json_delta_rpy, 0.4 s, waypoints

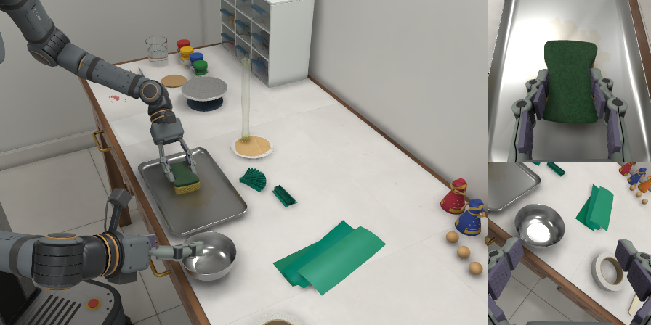R 621 -128 187, 38 77 -51, 91 -21 36, 106. L 452 234 29, 55 -54 -64, -71 -71 0, 47. Camera 919 -650 825, -25 75 -61, 95 32 0

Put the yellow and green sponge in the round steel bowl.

{"right": {"position": {"x": 1.0, "y": 0.9, "z": -0.4}, "rotation": {"roll": 0.0, "pitch": 0.1, "yaw": 0.0}}, "left": {"position": {"x": 29.7, "y": -52.5, "z": -1.9}, "rotation": {"roll": -0.1, "pitch": 0.2, "yaw": -0.2}, "grip": 0.42}}
